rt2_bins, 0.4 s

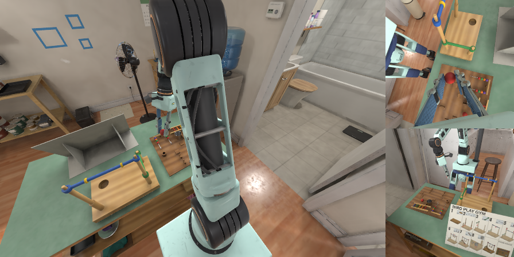R 453 -1 292, -16 27 -95, 86 52 0, 30. Base. Camera -9 94 750, 61 -36 -70, -50 -87 0

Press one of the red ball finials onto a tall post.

0 94 189 160 128 128 181 221 128 128 128
